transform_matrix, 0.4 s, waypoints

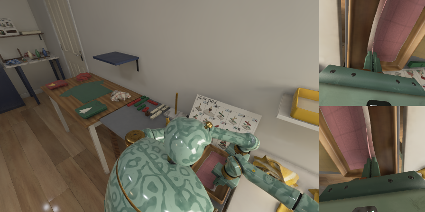R 409 -84 35, -6 25 -97, 21 -94 -26, 2. L 580 -48 33, -6 25 -97, -21 94 26, 2. Base. Camera -71 -244 789, 50 67 -55, 80 -60 -1
right matrix: 0.976 0.211 -0.060 0.409 0.219 -0.944 0.248 -0.084 -0.004 -0.255 -0.967 0.035; gripper: 0.002
left matrix: -0.975 -0.211 -0.063 0.580 -0.220 0.942 0.254 -0.048 0.006 0.261 -0.965 0.033; gripper: 0.002
base: 0.000 0.000 0.000

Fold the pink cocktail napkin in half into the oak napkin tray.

right matrix: 0.977 0.206 -0.058 0.409 0.214 -0.944 0.252 -0.090 -0.003 -0.259 -0.966 0.035; gripper: 0.027
left matrix: -0.977 -0.205 -0.053 0.581 -0.211 0.946 0.247 -0.053 -0.001 0.253 -0.968 0.032; gripper: 0.026
